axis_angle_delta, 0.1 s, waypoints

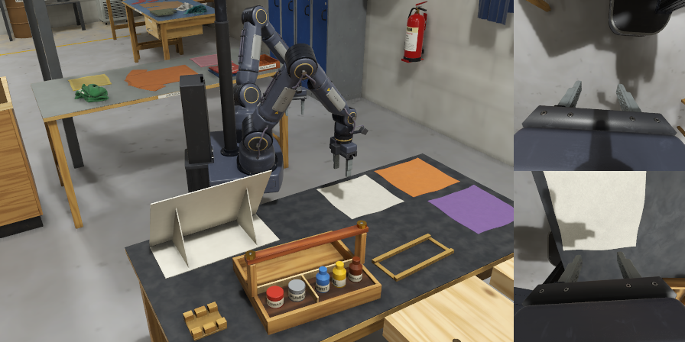R 379 -225 147, 0 -1 -100, 34 -94 1, 66. L 313 384 148, 0 0 -100, -100 4 0, 66. Base. Camera -118 -1843 1060, 9 87 -48, 99 -13 -4

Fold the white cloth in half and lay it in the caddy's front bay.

right position: 1.0 1.6 0.1; rotation: 0.07 -0.02 1.00 3.1; gripper: 6.6
left position: 0.0 0.0 0.0; rotation: 0.15 -0.20 0.97 0.8
base: 0.1 0.4 -2.7
